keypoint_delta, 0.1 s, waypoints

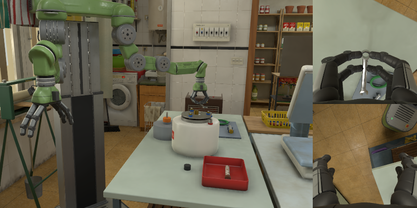R -369 296 943, -1 100 0, 49 1 87, 126, tips 19 -86 139, 18 86 140, -18 86 139, -18 -86 139. L 298 409 1888, 1 100 -3, 99 -1 13, 13, tips 18 16 130, 18 -13 130, -18 -11 130, -18 12 130. Base. Camera 503, 0 21 98, 100 -1 0

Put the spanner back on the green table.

R500500500t500500500i500500500m500500499r500500500 L441530590485500494511500506t500488492i500518488m500518487r500481487 B500500500
